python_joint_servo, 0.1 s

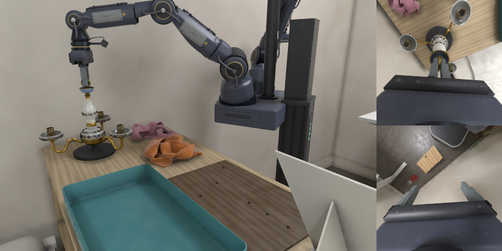R joints 49 -35 -24 119 -20 74 -9, 43 -439 346, 0 0 -100, 87 50 0, 110. L joints 25 42 -16 42 -6 84 -1, 518 561 292, 0 0 -100, -56 83 0, 6. Torso joints 573. Base. Camera -373 1233 430, 51 -81 -29, -85 -53 -2
right.servo_j([0.859, -0.604, -0.417, 2.084, -0.354, 1.291, -0.159])
right.gripper.move(0.110)
left.servo_j([0.440, 0.737, -0.271, 0.741, -0.102, 1.473, -0.026])
left.gripper.move(0.006)
torso.move(0.573)
base.move(0.000, 0.000, 0.000)

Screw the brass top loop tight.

left.servo_j([0.458, 0.733, -0.224, 0.743, -0.137, 1.475, -0.291])
left.gripper.move(0.000)
